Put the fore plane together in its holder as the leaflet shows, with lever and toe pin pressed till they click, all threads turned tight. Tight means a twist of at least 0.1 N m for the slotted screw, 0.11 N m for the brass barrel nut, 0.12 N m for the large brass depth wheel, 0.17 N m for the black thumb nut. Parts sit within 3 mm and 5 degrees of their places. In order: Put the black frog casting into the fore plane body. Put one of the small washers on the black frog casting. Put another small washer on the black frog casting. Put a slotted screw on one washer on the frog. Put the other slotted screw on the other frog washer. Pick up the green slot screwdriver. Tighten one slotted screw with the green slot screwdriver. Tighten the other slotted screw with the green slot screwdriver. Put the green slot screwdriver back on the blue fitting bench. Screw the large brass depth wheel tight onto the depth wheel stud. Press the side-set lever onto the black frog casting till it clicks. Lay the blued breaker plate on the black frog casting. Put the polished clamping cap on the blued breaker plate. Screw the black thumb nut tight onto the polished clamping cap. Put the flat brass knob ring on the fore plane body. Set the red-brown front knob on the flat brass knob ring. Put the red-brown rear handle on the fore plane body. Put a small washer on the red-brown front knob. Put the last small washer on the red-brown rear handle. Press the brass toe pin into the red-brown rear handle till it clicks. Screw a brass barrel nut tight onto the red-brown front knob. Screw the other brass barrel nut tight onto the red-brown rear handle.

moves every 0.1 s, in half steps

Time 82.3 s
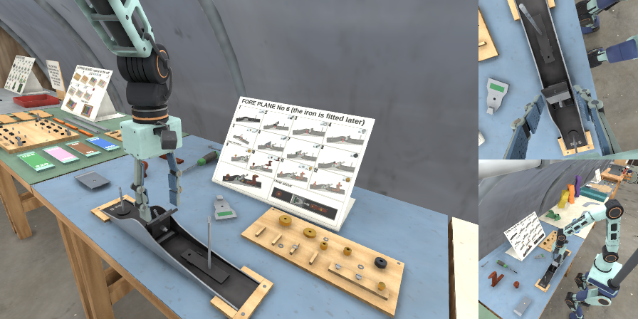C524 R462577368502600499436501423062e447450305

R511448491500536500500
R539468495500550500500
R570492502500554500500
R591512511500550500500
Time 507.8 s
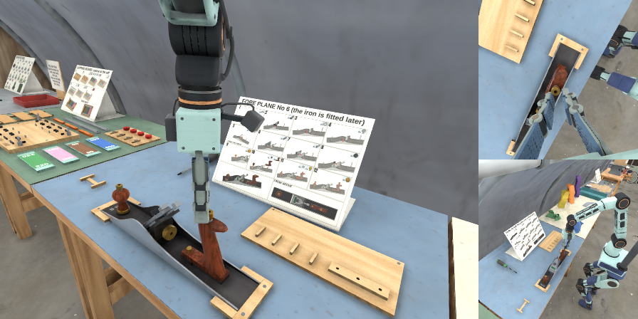C524 R489566347500600501507501400018e481452271

R550502506
R513502510
R467500506
R440500499
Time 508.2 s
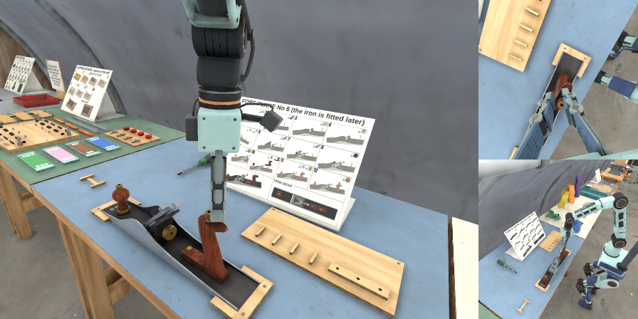C524 R493566348500600499506499400018e483453273

R448500496
R485500492
R533500492
R561500499
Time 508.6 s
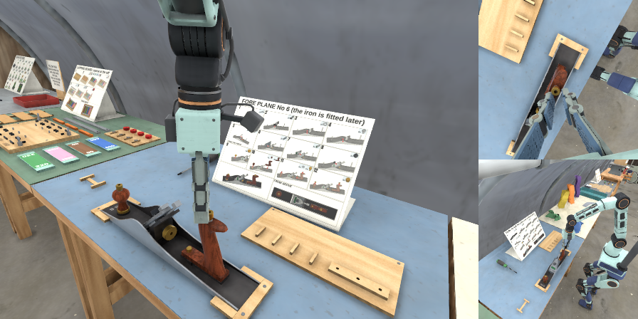C524 R489566347500600501507500400018e481452271

R550500506
R515502510
R467502506
R438500499
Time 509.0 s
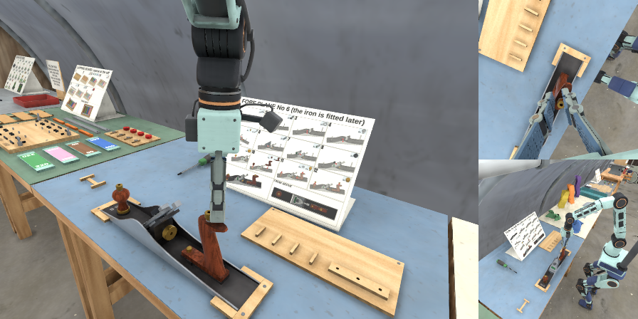C524 R494567348500600500506500400018e483453273

R450500496
R487500492
R535500494
R560500501
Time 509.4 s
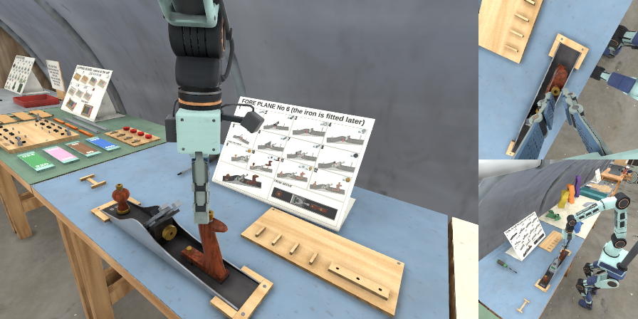C524 R489567347500600500506500400018e482452272

R550500506
R513500510
R465500508
R438502499
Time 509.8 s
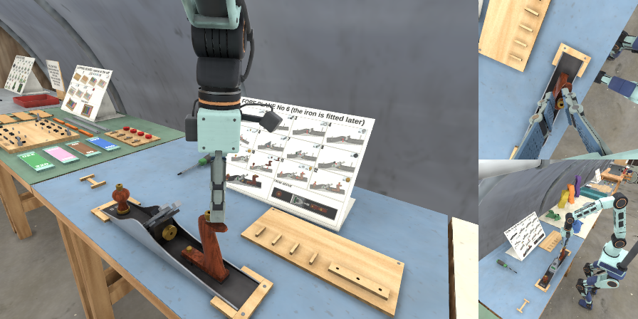C524 R493567348500600499506499400018e483453273

R450500494
R485500492
R533500494
R560500501
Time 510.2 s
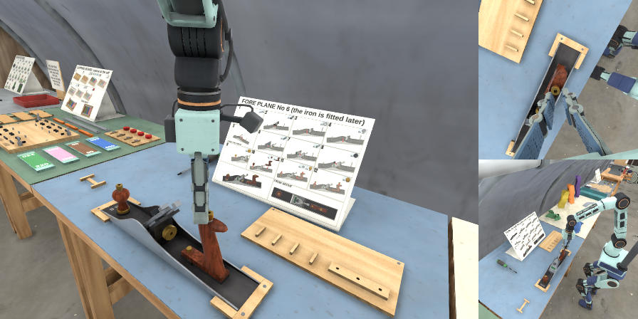C524 R489567347500600500507500400018e482452272

R552500506
R515502510
R465502506
R440500499
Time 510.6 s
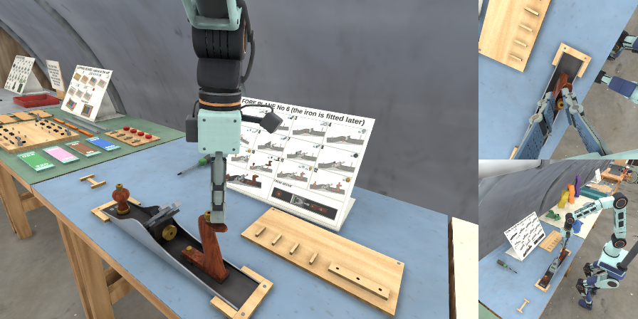C524 R493567348500600499506499400018e483453273

R448498496
R483500492
R533500492
R562500501
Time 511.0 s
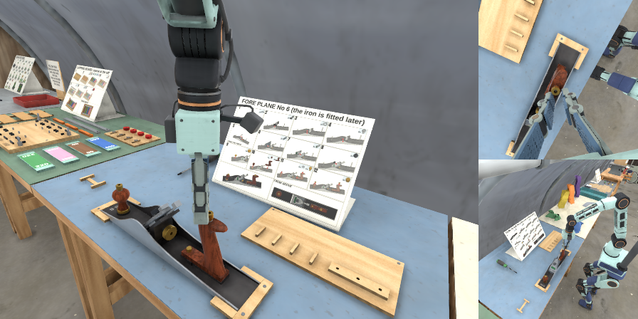C524 R487567347500600500507500400018e482452272

R548502506
R515502510
R467500506
R440500499
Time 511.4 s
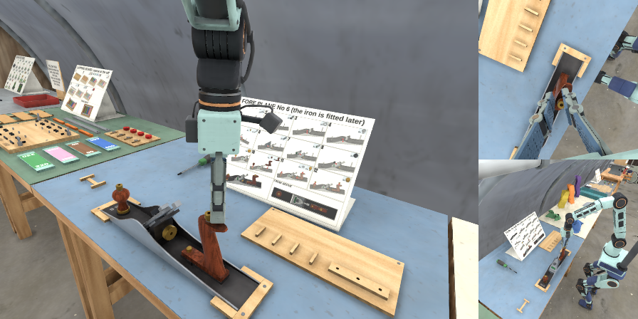C524 R493567348500600499506499400018e483453273

R446498496
R485500492
R533500494
R563500499e510504503
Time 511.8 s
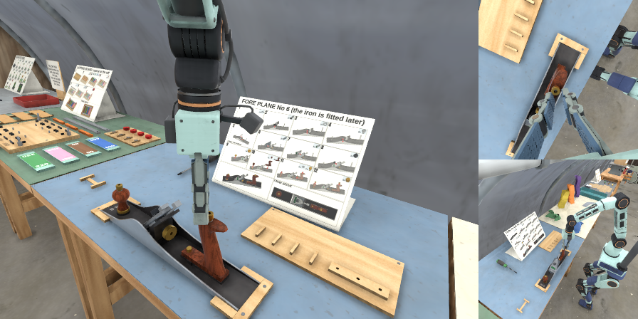C524 R489567347500600500507500400018e482452272

R550500506e507506509
R513500510
R467500506
R440502499
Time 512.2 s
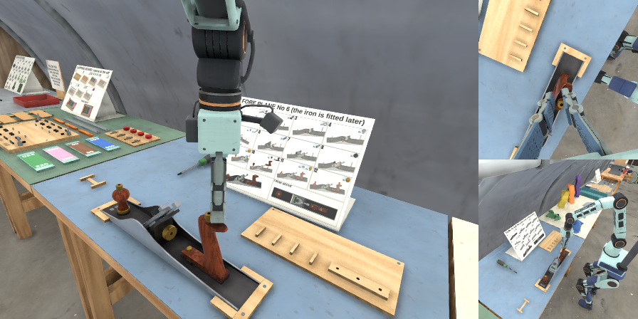C524 R493567348500600499506499400018e482453273

R448500496
R483500492
R531500494
R562500501
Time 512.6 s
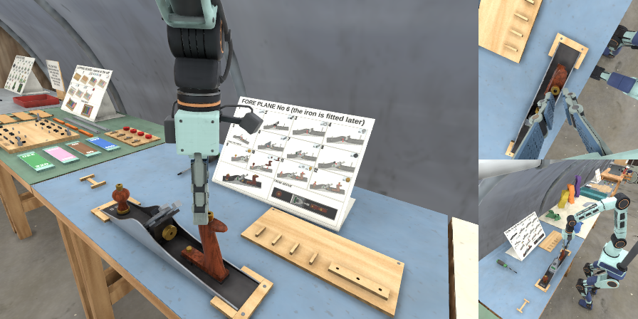C524 R488567347500600500507500400018e481452272

R556502505
R517500510
R465500508
R438500499
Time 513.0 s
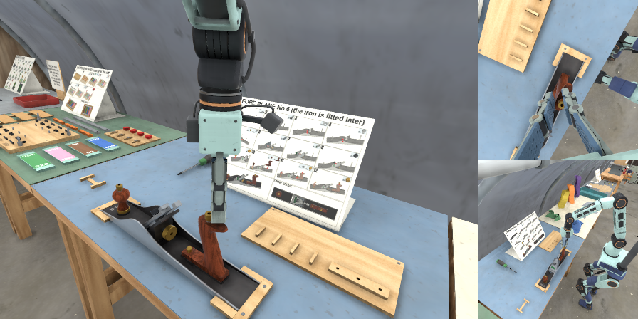C524 R495567349501600500506500400018e483453273

R438500493
R452504494
R490506503
R530504506502498504500
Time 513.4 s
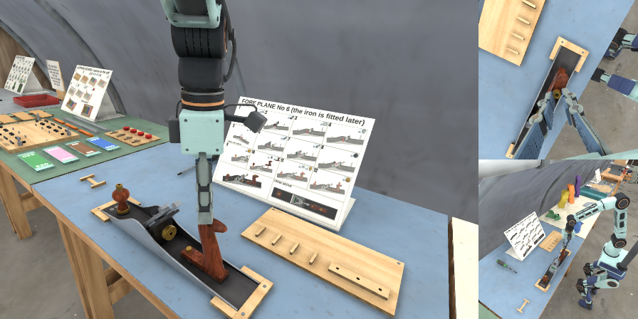C524 R489567347501600500507500400017e481452272

R530502502502482502500
R490500503500464502500
R476500501500448502500
R490500501502440500500
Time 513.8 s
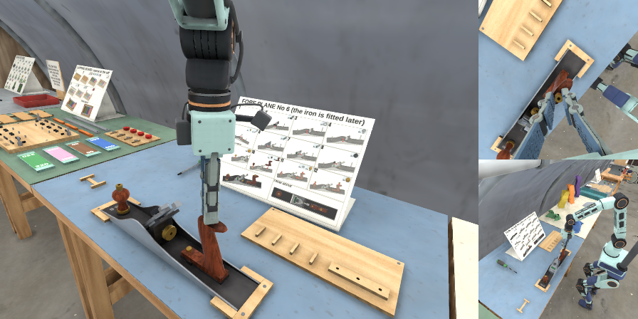C524 R491567348501600500531500405017e483453272

R500500500502460500500
hold
hold
hold
